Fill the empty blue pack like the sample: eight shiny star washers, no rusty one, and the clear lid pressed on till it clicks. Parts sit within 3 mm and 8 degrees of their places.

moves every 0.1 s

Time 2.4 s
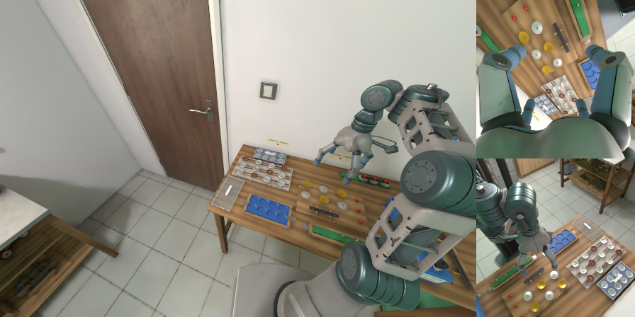C544 R591607356501600500400501509137t500423658i579500658m500578658r422500658e586551290

R463522519500492501500t500511500i489500500m500489500r511500500
R458524521500492501500t500512500i489500500m500489500r511500500
R456524522501492501500t500511500i489500500m500489500r511500500
R457524522501492501500t500512500i489500500m500489500r511500500
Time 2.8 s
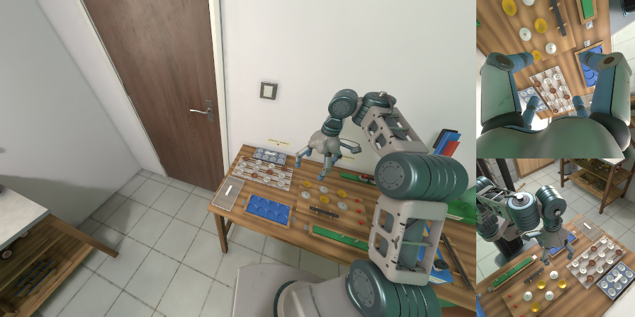C544 R573618365500600500400500497109t500437658i565500658m500565658r435500658e586560301

R459523521500492501500t500512500i489500500m500489500r511500500
R458522522500492500500t500512500i489500500m500489500r511500500
R458523522500492500500t500512500i488500500m500488500r512500500
R458523522501492500500t500512500i488500500m500488500r512500500
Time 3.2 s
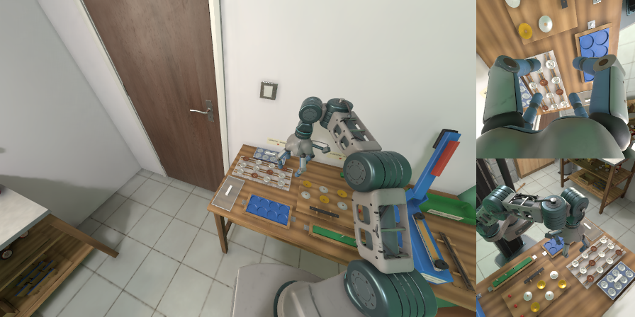C544 R555627374500600499401500485081t500452658i552500658m500552658r448500658e578570313

R459522522501492501500t500512500i488500500m500488500r512500500
R458522522501492501500t500513500i487500500m500487500r513500500
R458522522501492500500t500512500i487500500m500487500r513500500
R458522522500492500500t500506500i487500500m500487500r513500500
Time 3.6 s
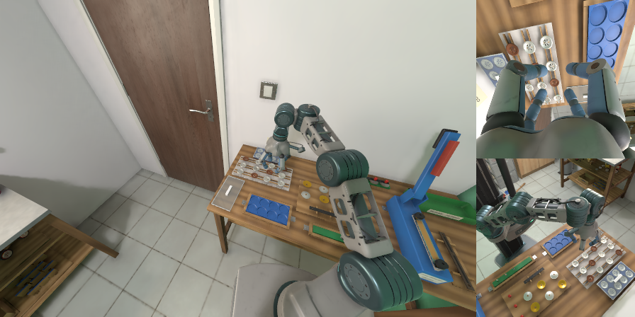C544 R537637383500600500404500473050t500468658i537500658m500537658r463500658e568580325

R460522521500492500500t500504500i494500500m500494500r506500500
R464520519501492500500i497500499m500497499r503500499
R470516516501492500500t500505499i495500498m500495498r505500498
R476512513501493500500t500501500i497500500m500497500r503500500
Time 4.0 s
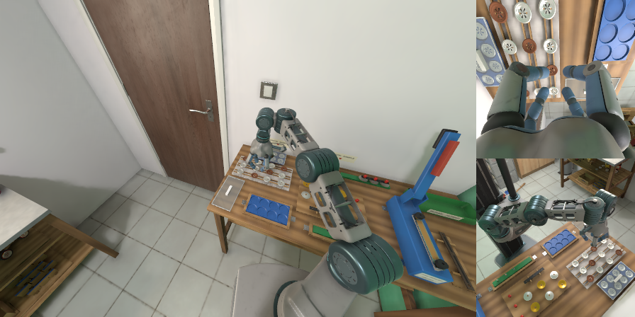C544 R522645391500600499407500462040t500472657i530500657m500530657r470500657e557588335

R483509510501496500500t500503499i495500499m500495499r505500499
R491505505t500498500i500500501m500500501r500500501
R497502502
hold
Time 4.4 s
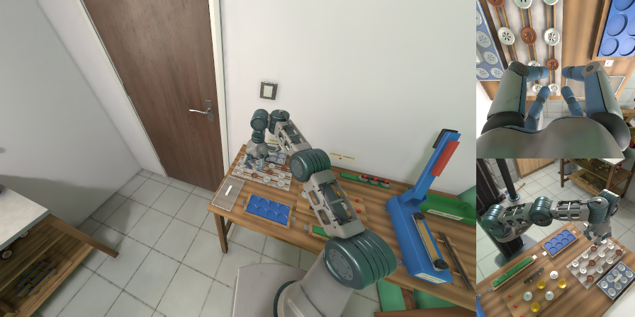C544 R519647393500600500408500460040t500471657i529500658m500529658r471500658e554591338

hold
hold
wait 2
R492504504
R483509509
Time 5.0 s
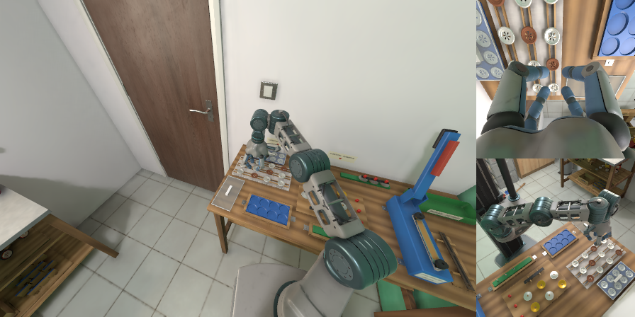C544 R518648393500600500408500460040t500470657i530500658m500530658r470500658e553592339

R473516514500499500500
R468520517
R469523516
R473523514
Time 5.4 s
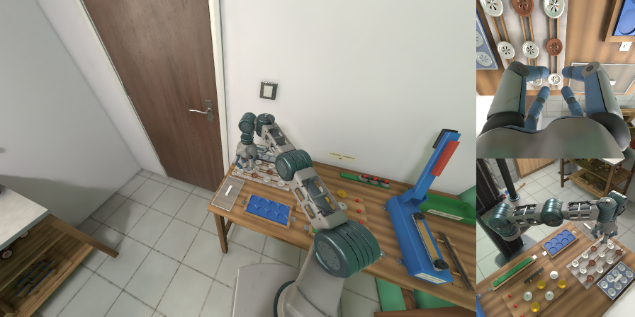C544 R505656399500600499409500459040t500470657i530500658m500530658r470500658e543599345

R482521509
R490519505
R496513503
R499506501
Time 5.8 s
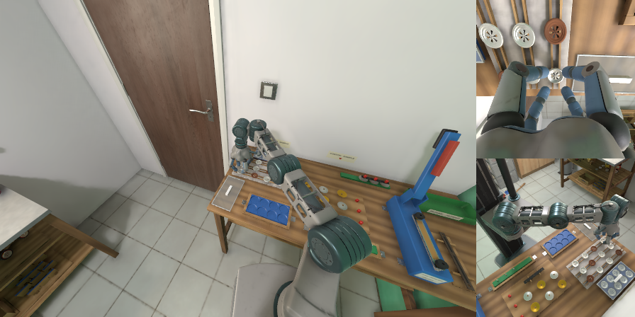C544 R500664402500600500409500459040t500470657i530500658m500530658r470500658e538607348

R500502500
hold
hold
hold
hold
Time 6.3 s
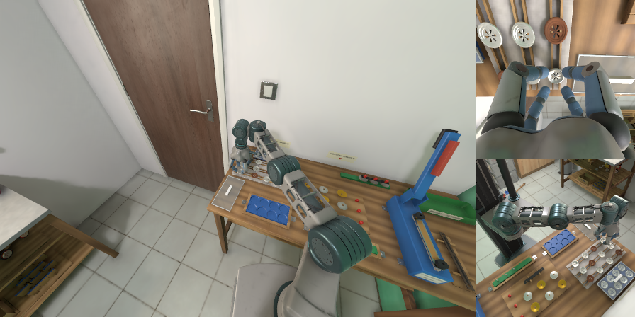C544 R500664402500600500409500459040t500470657i530500658m500530658r470500658e539608348

R500508500t500512500i487500500m500487500r513500500
R500515500
R500512500t500509500i492500499m500492499r508500499
Rt500504498i493500497m500493497r507500497
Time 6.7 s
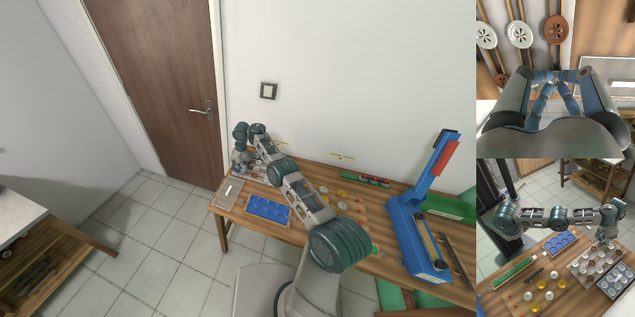C544 R500668403500600500409500459019t500481658i519500658m500519658r481500658e539612348

Rt500506497i489500495m500489495r511500495
Rt500509495i484500492m500484492r516500492
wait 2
R501497499
R501491497
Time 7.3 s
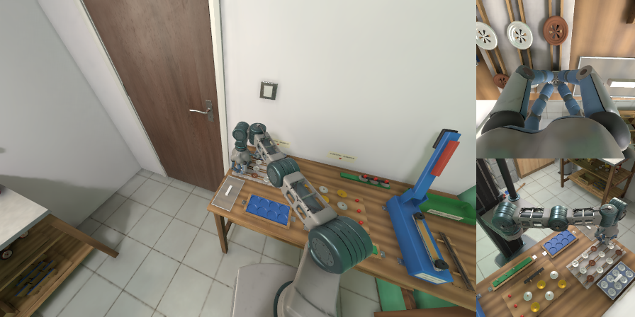C544 R500667402500600500409500459019t500481657i519500657m500519657r481500657e539611348

R504484490
R508480480
R513483467
R515489458
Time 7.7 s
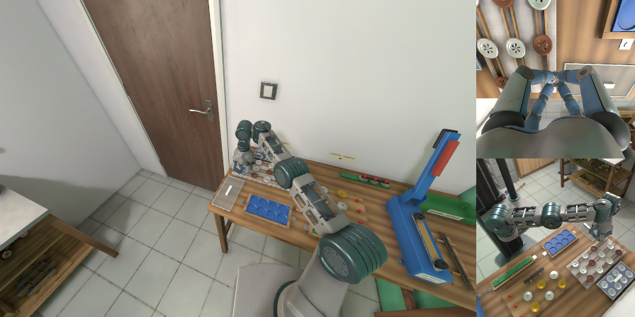C544 R504660392500600501409500459019t500481657i519500657m500519657r481500657e544605342

R517495453
R518499453
R518500452
R517501453
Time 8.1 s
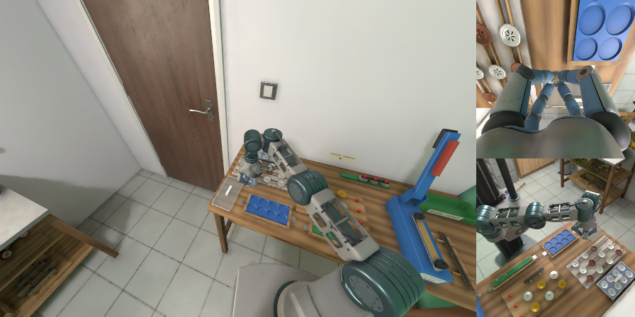C544 R512659372500600501409501459019t500481657i519500657m500519657r481500657e552604326

R515503456
R514505462e510500464
R511508470
R508510479
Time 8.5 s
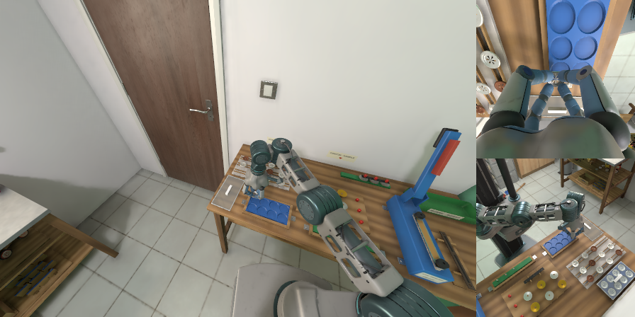C544 R517661357500600501409500459019t500481657i519500657m500519657r481500657e557605311

R503509490
R501506497
Re500500498
hold
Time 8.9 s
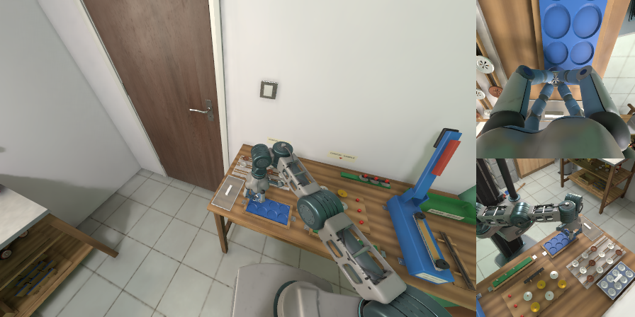C544 R517663356500600500409500459019t500481657i519500657m500519657r481500657e557607308

hold
hold
hold
R500506499
R500511499
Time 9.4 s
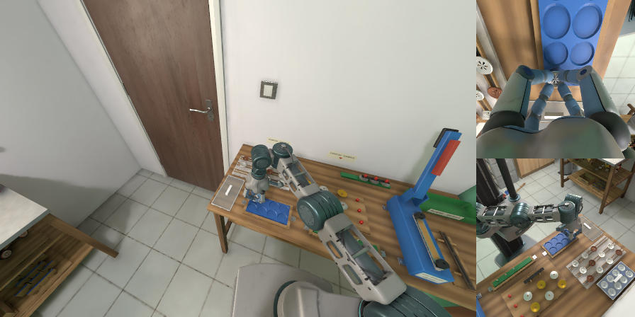C544 R517665355500600500409500459019t500481657i519500657m500519657r481500657e557608308

R500509499
R500505500
hold
R500501500
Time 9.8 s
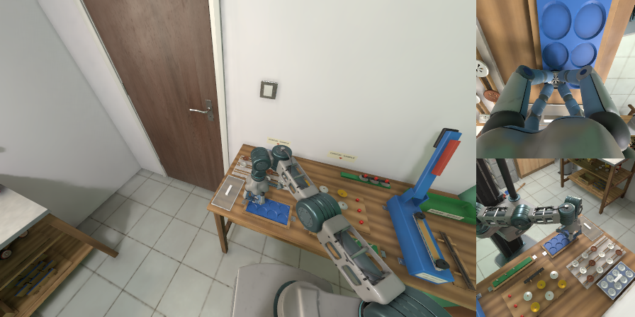C544 R517667355500600500409500459019t500481657i519500657m500519657r481500657e557610308

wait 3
Rt500508496i486500493m500486493r514500493
R500501500t500500499i496500497m500496497r504500497
Rt500492500i507500499m500506499r493500499
R500500500t500490501i510500500m500510500r490500500
R500495500t500490501i511500501m500511501r489500501
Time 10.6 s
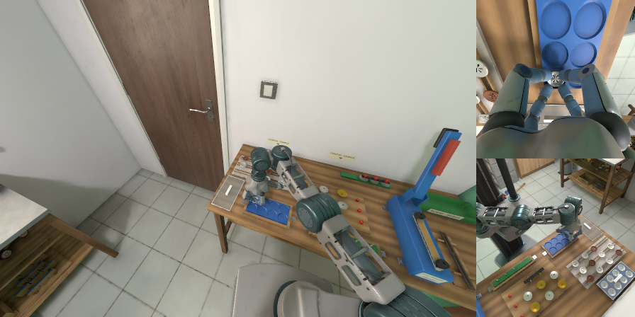C544 R517667355500600500409500459027t500476656i523500656m500522656r477500656e557611308

R500491502t500492501m500508501
R498486510t500497501i503500501r497500501
R495482521t500500501m500501500
R492485535t500501500
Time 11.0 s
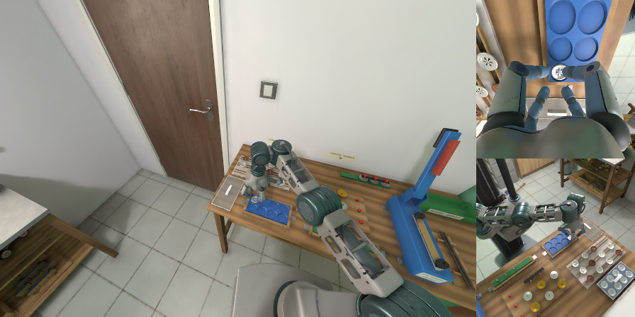C544 R516661360500600500409500459042t500469658i530500658m500530657r470500658e557605312

R490490544
R489495549
R489498551
R490500551
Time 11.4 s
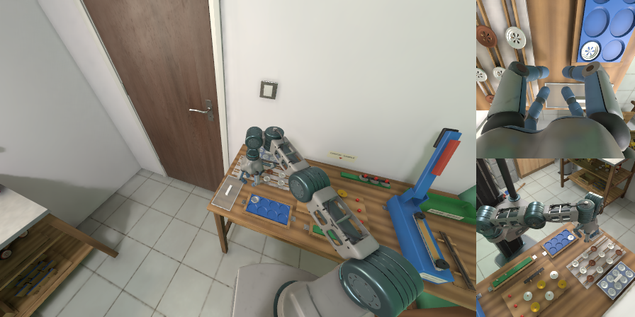C544 R512659380500600499409500459041t500470658i530500658m500530657r470500658e552601329

R490500551
R489500551
R489501550
R490504546
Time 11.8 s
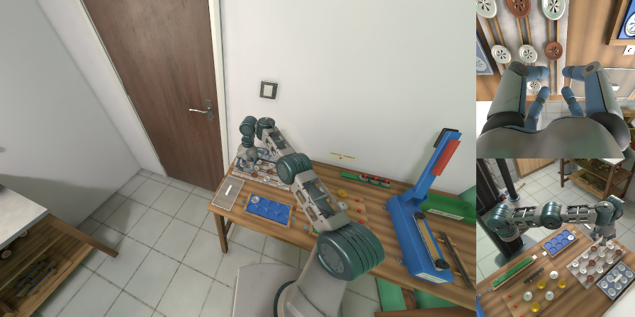C544 R507659401500600499409499459041t500470658i530500658m500530657r470500658e544601345

R492506541
R494510531
R496513519
R499510509
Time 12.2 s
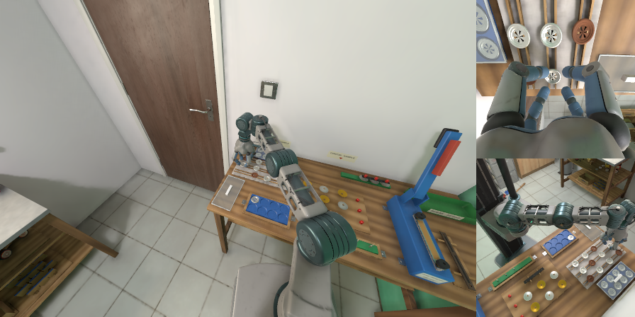C544 R505663414500600499409499459041t500470658i530500658m500530657r470500658e537606354

R501506504
hold
R500501500
hold
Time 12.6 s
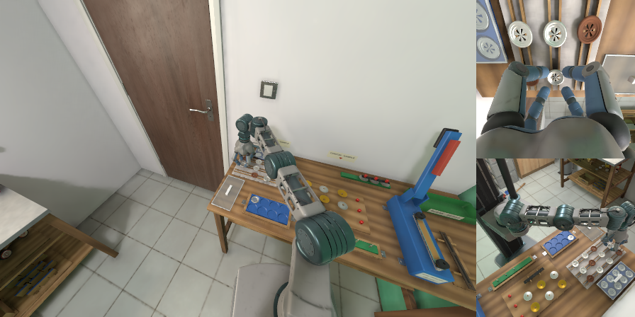C544 R505664415500600500409500459041t500470658i530500658m500530657r470500658e536608354

R500500500
hold
hold
R500506500t500506500i493500500m500495500r507500500
R499511500t500512500i487500500m500489500r513500500
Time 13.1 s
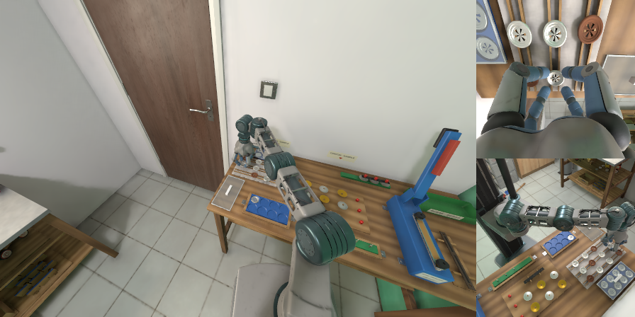C544 R504666415500600500409500459035t500473658i527500658m500528657r473500658e536609355

R499509501t500512500m500489501
Rt500506499i494500499m500495500r506500499
Rt500503500i495500499m500495500r505500499
Rt500504498i494500497m500495497r506500497
Rt500507497i488500495m500490495r511500495
Rt500510495i484500492m500486493r515500492
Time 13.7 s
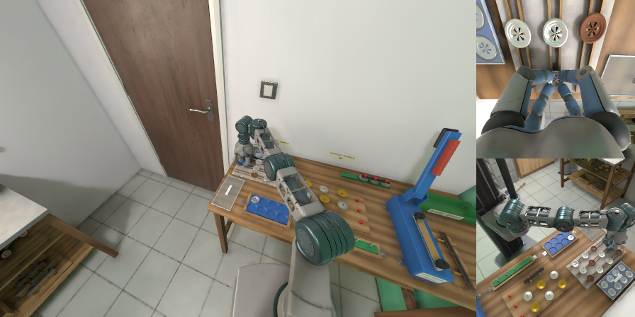C544 R504667415500600500409500459019t500482658i519500658m500520657r481500658e536611355

R500498499i485500493r515500493
R500492497m500487494
R502484489r514500493
R503479478
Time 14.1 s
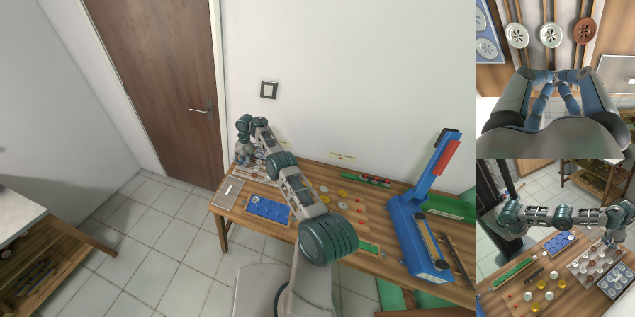C544 R505663412500600500409500459019t500482658i519500658m500519657r481500658e537608353

R505483464t500509496
R506489454
R507495448
R506498448i486500493
